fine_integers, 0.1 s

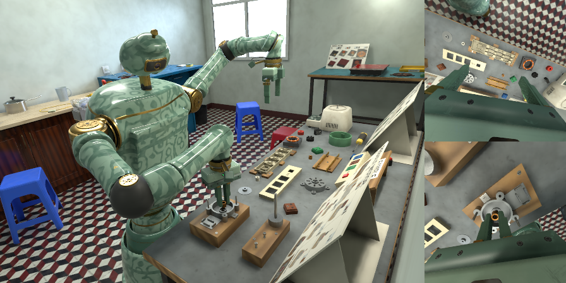R 434 -69 83, 1 0 -100, -51 -86 0, 15. L 426 386 301, 0 0 -100, 0 100 0, 110. Base. Camera 807 -653 581, -51 76 -39, 85 53 -8
43389,-6869,8315,30288,-8233,105,1464,42592,38574,30087,16,-31416,4,11000,0,0,0

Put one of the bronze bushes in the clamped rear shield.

42896,-6872,6967,30224,-8221,186,0,42588,38547,30090,17,-31418,4,11000,1,-1,0
